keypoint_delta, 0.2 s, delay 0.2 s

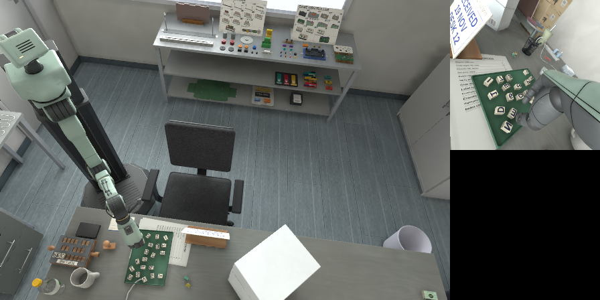R -365 1430 376, 0 100 0, 48 0 -88, 14, tips 19 33 149, 20 80 151, 8 52 90, -13 48 80. Base. Camera 1500, 4 84 55, 100 -5 0

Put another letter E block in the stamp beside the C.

R498512498487500497509500502t500500500i499500500m500500499r500500500 B500500500
